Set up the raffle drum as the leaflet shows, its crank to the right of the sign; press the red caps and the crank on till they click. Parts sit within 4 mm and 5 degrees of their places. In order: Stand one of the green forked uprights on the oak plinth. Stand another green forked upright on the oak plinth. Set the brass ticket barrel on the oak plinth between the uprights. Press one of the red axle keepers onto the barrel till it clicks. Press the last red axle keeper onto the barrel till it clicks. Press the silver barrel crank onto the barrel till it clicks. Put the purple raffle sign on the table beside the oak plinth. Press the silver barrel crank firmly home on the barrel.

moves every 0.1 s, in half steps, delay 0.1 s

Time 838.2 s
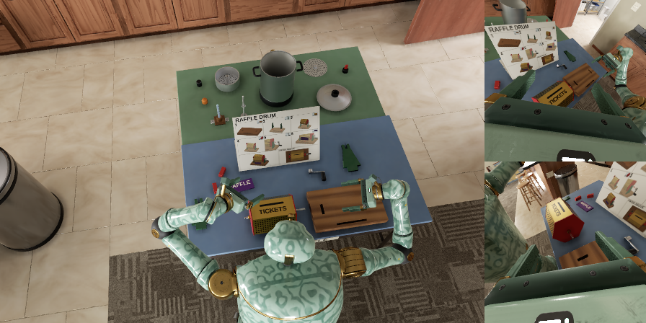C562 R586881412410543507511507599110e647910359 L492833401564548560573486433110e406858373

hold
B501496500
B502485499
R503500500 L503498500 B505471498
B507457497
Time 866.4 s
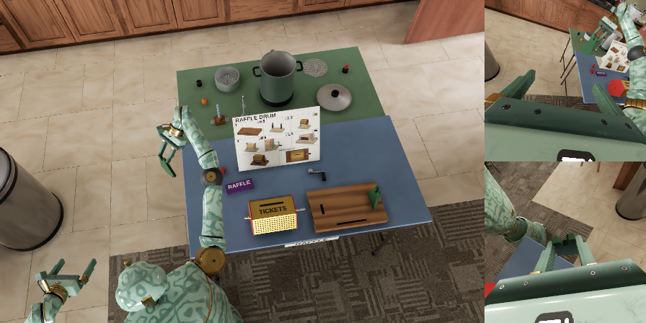C562 R397863452453570446425500566039e453845419 L342833335512548587599486494110e293858258

B499499497
B496495489
B491490477
B486485465
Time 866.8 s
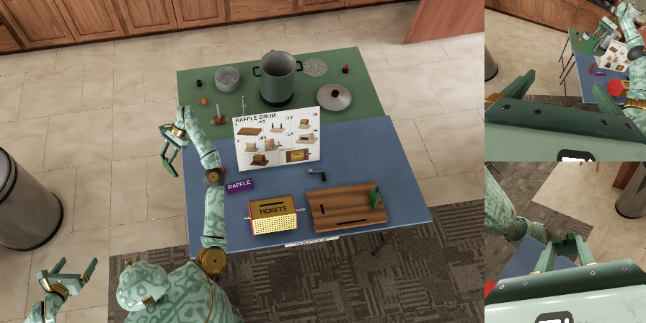C562 R404863453452570448427500568039e460845418 L345833338515548587599486491110e295858263

B481481454
R504498499 B477478444
B473475436
B471472429
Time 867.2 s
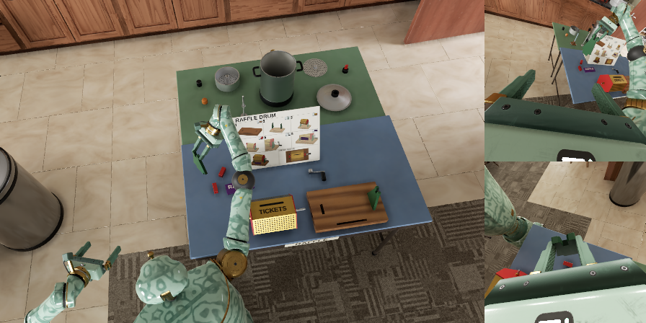C562 R446863455444570456439500579039e495845412 L369833352528548583596486475110e307858286

B469470424
B468469422
B467468421
B468469423
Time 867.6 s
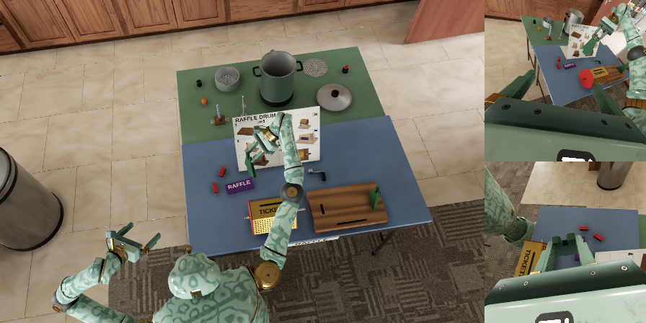C562 R512863446434570472461500592039e543846395 L412833365548548573587486452110e331858314

B469471426
B472473432
B475476439
B479479447
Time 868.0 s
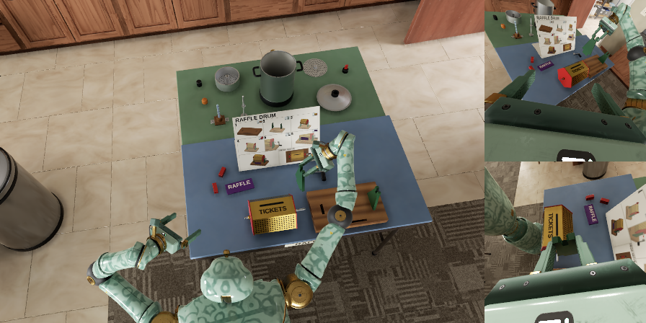C562 R555863430430570484478500598039e581846370 L442833367560548564577487437110e357858334

B483483458
B488487470
B493492482
hold
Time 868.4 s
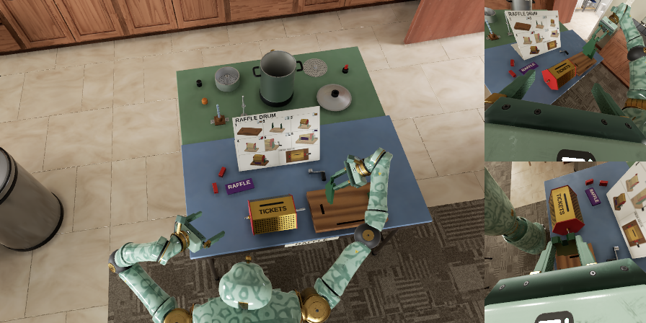C562 R577863417429570491488500599039e597846356 L459833366566548557570487430110e371858341

hold
hold
hold
hold
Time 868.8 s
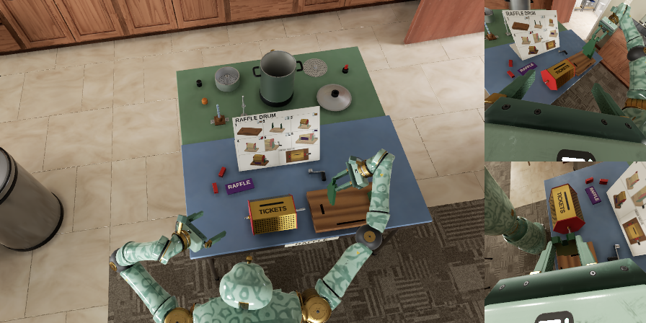C562 R577863417429570491487500599039e597845356 L458833367566548557570486430110e371858342

hold
hold
R497522500
R494546502
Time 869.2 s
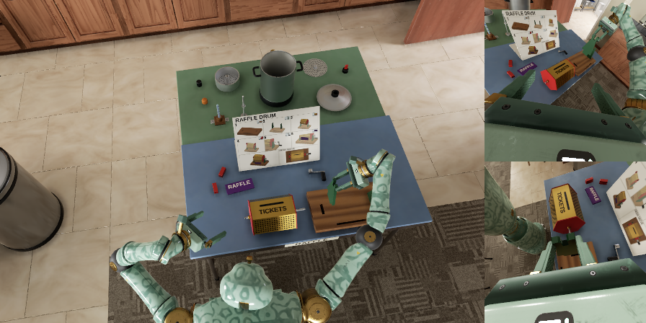C562 R576866418429570491487500599039e598847355 L458833367566548557570486430110e371858342

R494566505
R492576506
R492580506501498502500
R494576505
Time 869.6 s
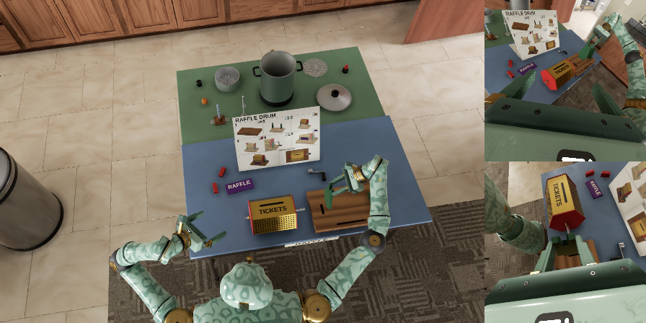C562 R575880419429570491487500599039e602855354 L458833367566548557570486430110e371858342

R496566501
R497556500
R499544498
R500534497
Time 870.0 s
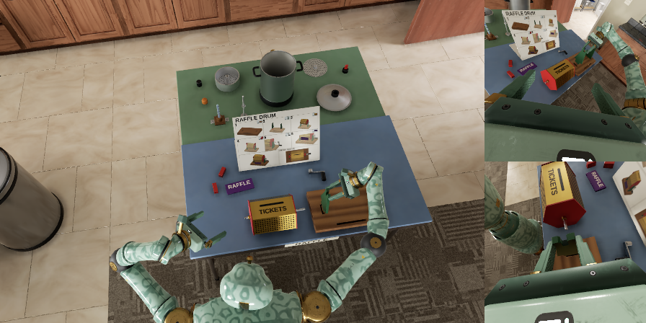C562 R574894419429569491487500599039e604861353 L458833367566548557570486430110e371858342

R502518499
hold
R499498498
hold
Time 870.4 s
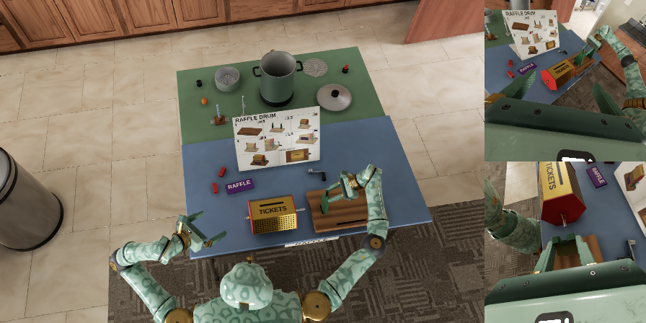C562 R574896419429569491487500599039e605863353 L458833367566548557570486430110e371858342

hold
R498506501
R497514502498500501500
R497516502
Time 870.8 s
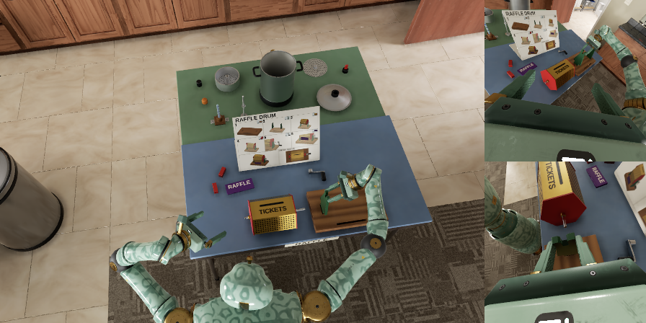C562 R574897420428569490487500599039e604863353 L458833367566548557570486430110e371858342

R498510501
R500506500
R500506500
R500510500
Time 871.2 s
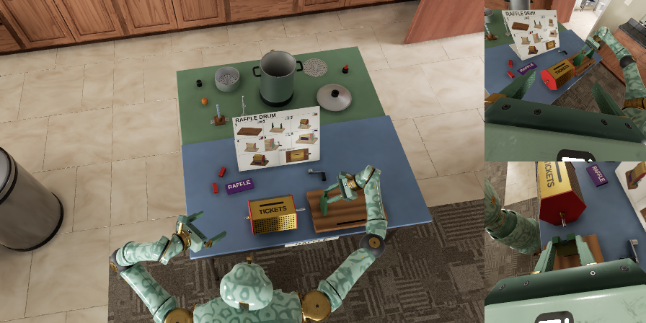C562 R574899420428569490487500599039e604864354 L458833366566548557570486430110e371858342

R500514500
R500520500
R500524500
hold
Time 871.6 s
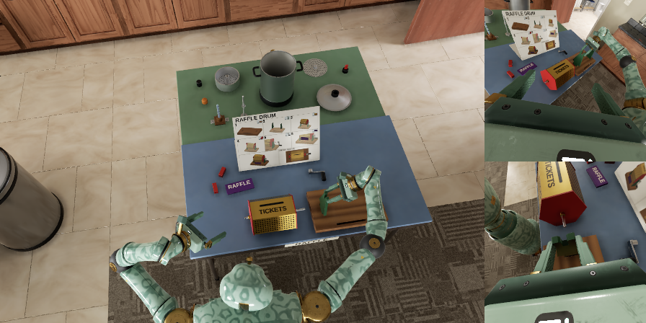C562 R573899420427568491487499599039e604864354 L458833366566548558570486430110e371858341

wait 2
R500518503
R500512503
R501504502
R501498502
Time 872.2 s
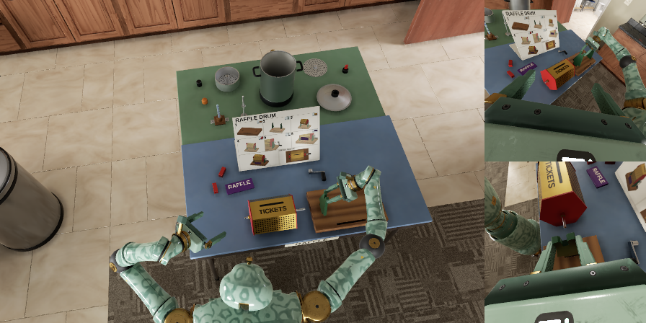C562 R573899420427568490486500599039e604864354 L458833366566548557570486430110e371858342

hold
R500496500
hold
hold
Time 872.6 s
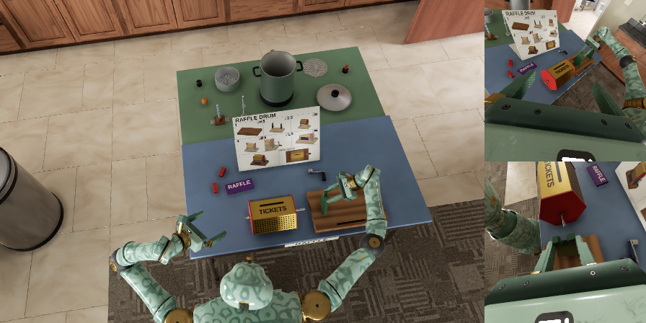C562 R573898420428569490487500599039e604864354 L458833367566548557570486430110e371858342

R505498496501500504500
R506498495500500507500
R506498495
R502496496
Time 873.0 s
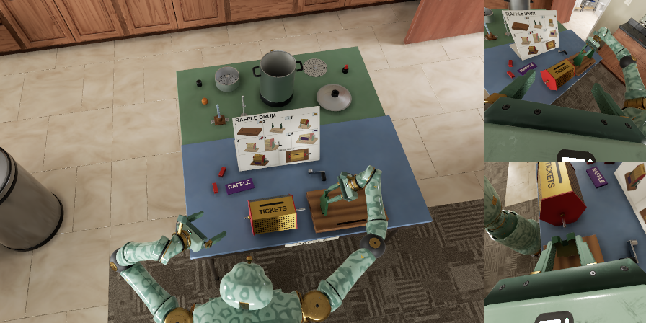C562 R574898420426567490487500599039e605864353 L458833367566548557570486430110e371858342

R499500498
R499504498
R500510500
R502510499
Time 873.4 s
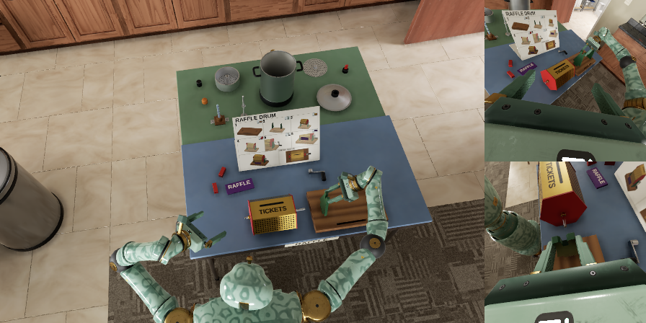C562 R574899420426567490487500599039e605865353 L458833367566548557570486430110e371858342

R499506498
R499502498
hold
hold
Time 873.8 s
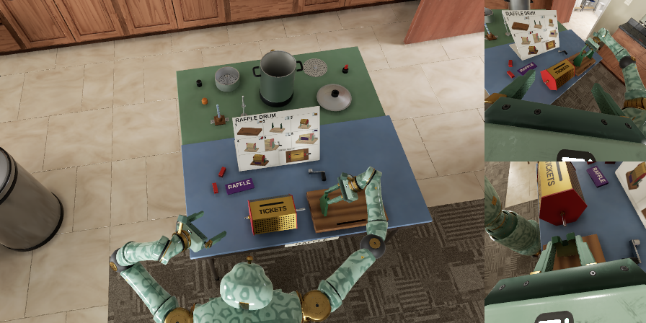C562 R574900420426567490487500599039e605865353 L458833367566548557570486430110e371858342

R502510499
R500520497
R499524498
R500518500
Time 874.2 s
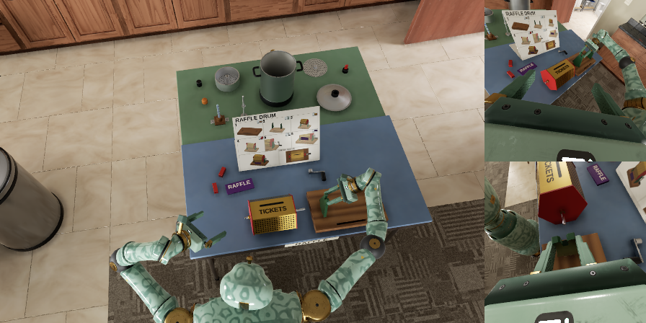C562 R574904420426567490487500599039e605867353 L458833367566548557570486430110e371858342

R500510500
hold
hold
hold
R499500498500500500524
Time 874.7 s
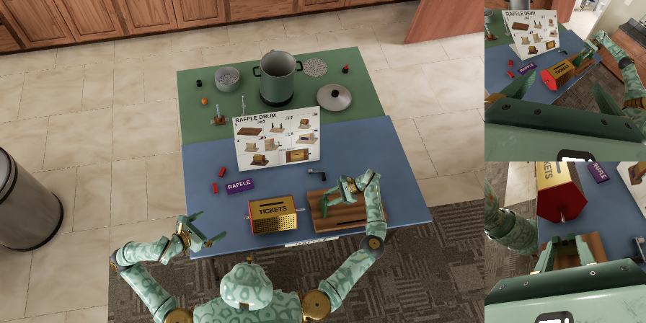C562 R574905420426567490487500599039e605867353 L458833367566548557570486430110e371858342

hold
hold
hold
R509492498
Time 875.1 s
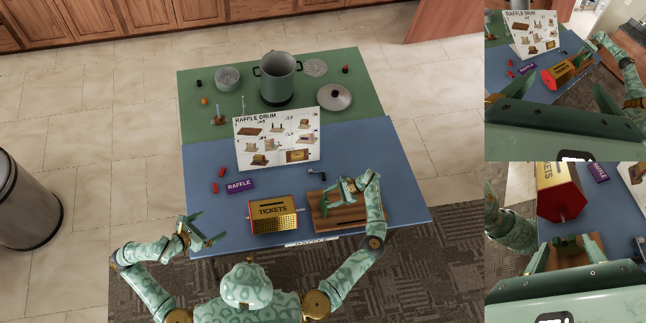C562 R574905420426567490487500599063e605867353 L458833367566548557570486430110e371858342

R521480502
R532466503
R537458503
R534456502
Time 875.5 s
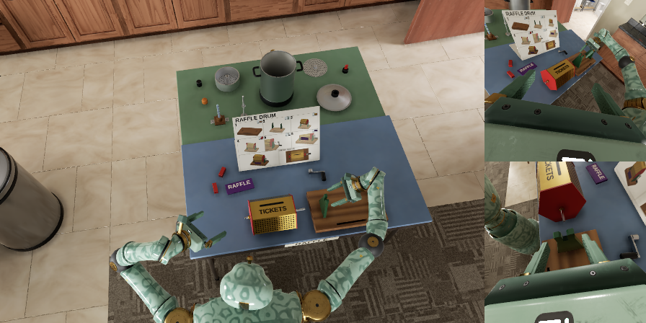C562 R580899420426567490487500599063e603864355 L458833367566548557570486430110e371858342

R527460503
R518468501
R513476500
R508482501
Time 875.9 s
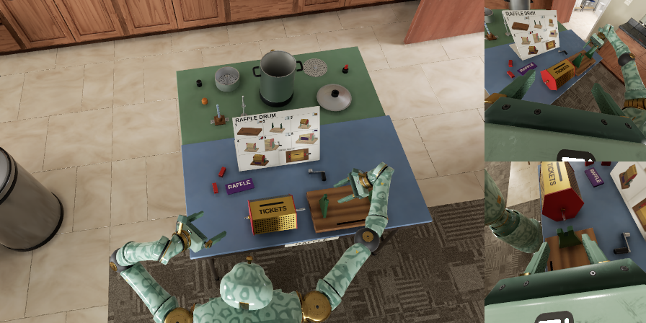C562 R585892421426567490487500599063e598861359 L458833367566548557570486430110e371858342

hold
hold
hold
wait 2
B491500501
